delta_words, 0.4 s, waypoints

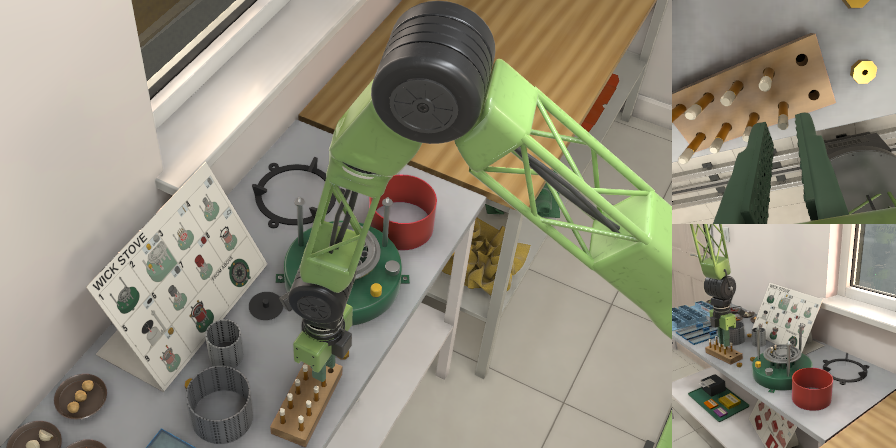R -15 1384 878, 0 100 0, 50 0 86, 20. Base. Camera 1445, 0 75 66, 100 0 0

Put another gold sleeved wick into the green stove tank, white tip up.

R left 1 down 16 tipaway 0 B500500500
